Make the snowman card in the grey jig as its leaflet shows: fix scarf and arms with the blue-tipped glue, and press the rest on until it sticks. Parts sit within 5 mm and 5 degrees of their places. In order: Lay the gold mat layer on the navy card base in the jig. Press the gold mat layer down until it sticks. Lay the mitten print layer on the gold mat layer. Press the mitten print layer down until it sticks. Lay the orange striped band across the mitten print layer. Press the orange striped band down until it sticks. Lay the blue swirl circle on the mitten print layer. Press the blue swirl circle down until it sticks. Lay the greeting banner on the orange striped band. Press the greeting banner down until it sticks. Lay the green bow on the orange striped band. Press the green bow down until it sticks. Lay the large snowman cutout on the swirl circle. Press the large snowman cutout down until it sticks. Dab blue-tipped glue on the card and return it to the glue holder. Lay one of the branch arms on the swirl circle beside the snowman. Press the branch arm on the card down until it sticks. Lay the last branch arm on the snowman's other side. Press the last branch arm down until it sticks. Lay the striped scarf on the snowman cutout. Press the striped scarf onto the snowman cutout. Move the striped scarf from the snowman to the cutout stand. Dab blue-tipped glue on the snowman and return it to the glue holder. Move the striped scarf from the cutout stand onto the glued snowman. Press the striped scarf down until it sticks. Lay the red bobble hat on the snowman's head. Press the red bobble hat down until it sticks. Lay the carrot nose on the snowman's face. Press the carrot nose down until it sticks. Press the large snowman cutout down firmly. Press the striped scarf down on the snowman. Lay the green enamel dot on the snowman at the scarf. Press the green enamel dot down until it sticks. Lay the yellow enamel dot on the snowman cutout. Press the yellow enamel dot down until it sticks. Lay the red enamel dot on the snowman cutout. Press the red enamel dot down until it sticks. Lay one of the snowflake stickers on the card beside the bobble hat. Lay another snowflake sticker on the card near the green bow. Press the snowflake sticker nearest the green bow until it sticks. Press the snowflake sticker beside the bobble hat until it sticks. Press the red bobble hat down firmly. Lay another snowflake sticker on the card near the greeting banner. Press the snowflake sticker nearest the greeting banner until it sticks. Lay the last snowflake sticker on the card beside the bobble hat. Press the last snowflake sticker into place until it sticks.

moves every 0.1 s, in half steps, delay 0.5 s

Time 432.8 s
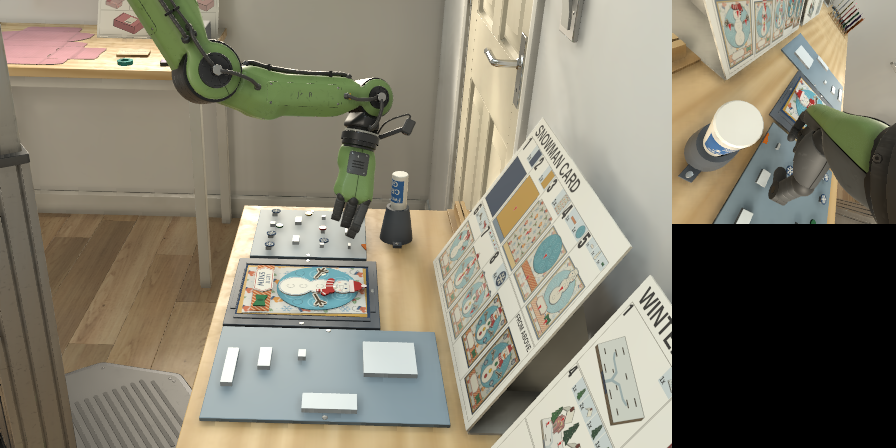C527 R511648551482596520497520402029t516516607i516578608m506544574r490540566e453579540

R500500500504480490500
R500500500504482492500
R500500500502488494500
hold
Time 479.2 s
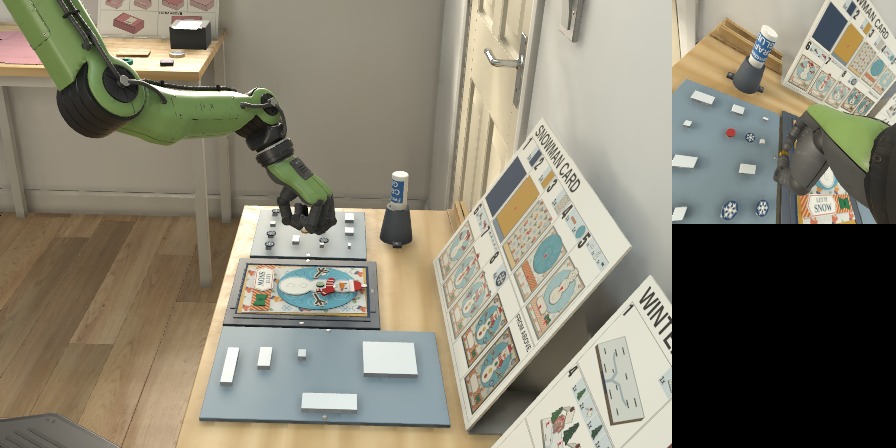C527 R492648539491600497591507459001t518534606i518557608m506544568r490541560e425575497

R498506439496534489500
R497508441496532489500
R499512455497526492500
R500516473499518497500
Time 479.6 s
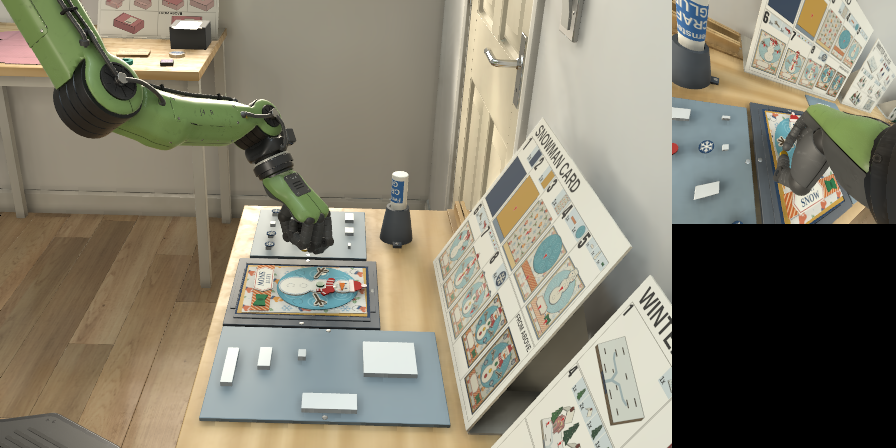C527 R492649526495600497577502436001t518534606i518557608m506544568r490541560e425574494

R501516489499510502500
R500514496
R500510500
hold
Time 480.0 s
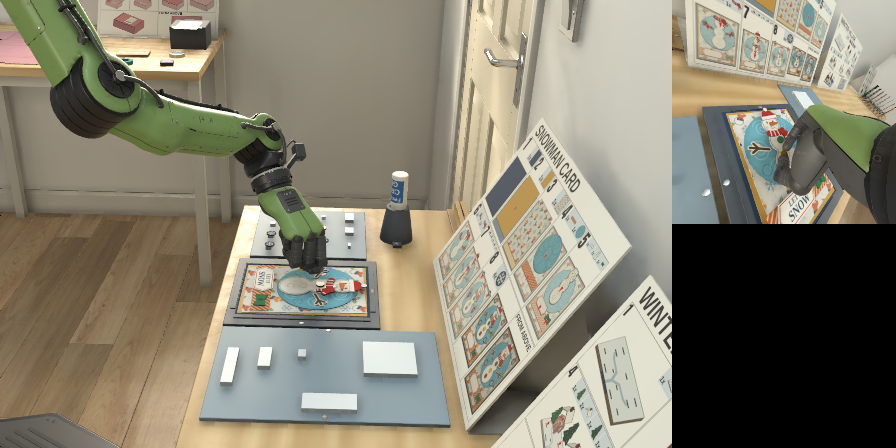C527 R492651513502600496559495419001t518534606i518557608m506544568r490541560e426572491

R499500502500500500500
hold
Rt500501500i501498499
Rt500501500i500499500
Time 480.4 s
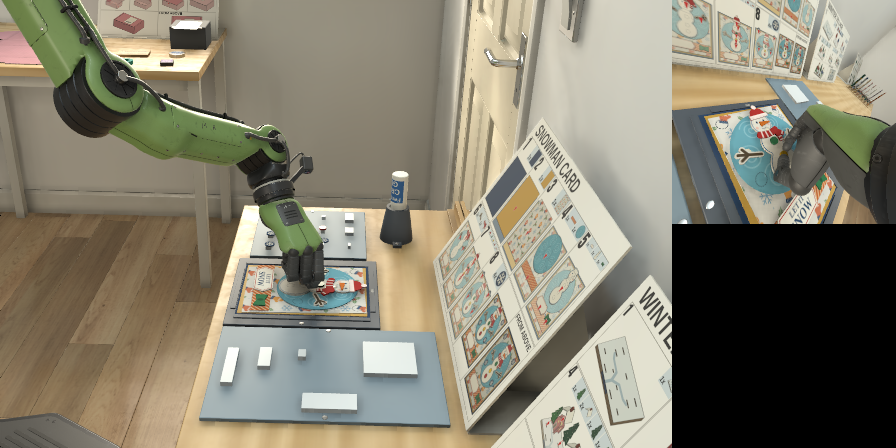C527 R492654509502600495551494414001t518534606i518557608m506544568r490541560e426573493

Rt500499500i500501500
Rt500497500i499502500
Rt500496500i499504500
hold
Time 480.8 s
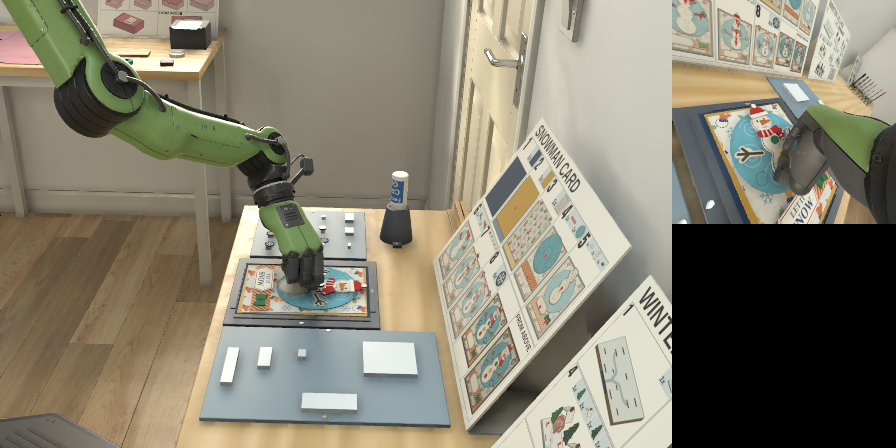C527 R492655509502600495551495414001t518534606i518557608m506544568r490541560e426573493

Ri500504500m500500502r500500502
Rr500499504
Rm500500502r500499504
R500494500m500500504r500499503
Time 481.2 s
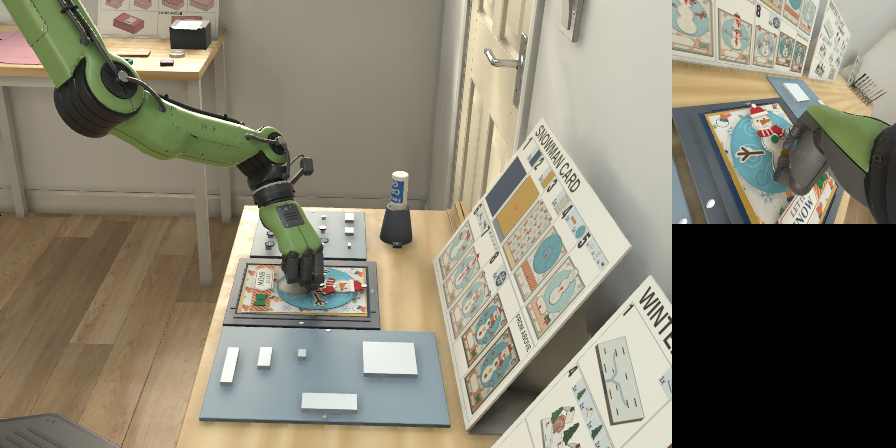C527 R492655509502600495551495414003t518533606i518558608m506544568r490541560e426573493

R498486499500498496500r500500502
R497486501503494495500m500500503
R495490502504492495500
R491492505505490494500
